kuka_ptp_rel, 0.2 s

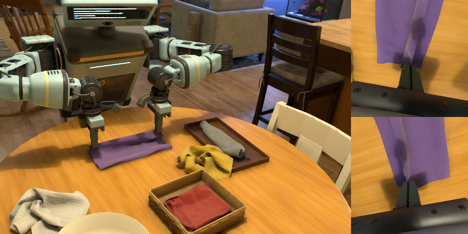R joints 133 43 -100 125 92 -83 -7, 420 -160 48, 1 0 -100, 100 -3 1, 2. L joints 130 31 -97 119 93 -84 -5, 426 92 49, 0 0 -100, -100 4 0, 2. Torso joints 294. Base. Camera 1450 -469 717, -75 47 -47, 51 86 5

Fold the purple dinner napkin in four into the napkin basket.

R: PTP_REL {A1 0.73, A2 -0.30, A3 0.72, A4 -1.26, A5 1.33, A6 -0.73, A7 -1.03}
R: GRIP(3.2)
L: PTP_REL {A1 1.55, A2 -0.13, A3 -0.28, A4 -1.23, A5 1.59, A6 0.10, A7 -1.28}
L: GRIP(3.0)
SET_torso({t1 0.8})
